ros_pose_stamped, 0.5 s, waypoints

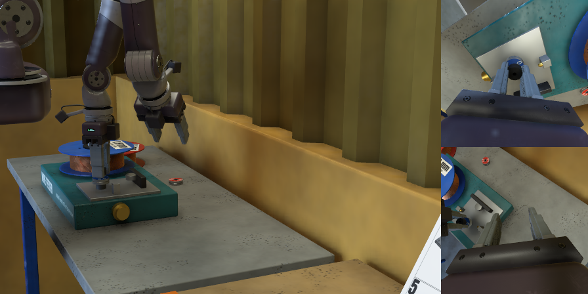R 419 -32 217, 42 49 -76, 75 -66 -1, 54. L 296 124 112, 1 0 -100, 58 81 0, 26. Base. Camera -93 -1454 527, 40 89 -22, 91 -41 0
right_pose: {position: {x: 0.4185, y: -0.0316, z: 0.2169}, orientation: {x: -0.856, y: -0.387, z: -0.311, w: 0.145}}
right_gripper: {position: 0.0544}
left_pose: {position: {x: 0.2965, y: 0.1239, z: 0.1121}, orientation: {x: 0.305, y: 0.952, z: -0.001, w: 0.003}}
left_gripper: {position: 0.0261}
base: {forward: 0.0000, left: 0.0000, turn_left: 0.000}

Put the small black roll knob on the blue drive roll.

right_pose: {position: {x: 0.4187, y: -0.0312, z: 0.2170}, orientation: {x: -0.856, y: -0.387, z: -0.311, w: 0.144}}
left_pose: {position: {x: 0.2942, y: 0.1246, z: 0.1114}, orientation: {x: 0.756, y: 0.655, z: 0.005, w: 0.000}}
left_gripper: {position: 0.0000}
base: {forward: -0.0001, left: 0.0000, turn_left: 0.000}
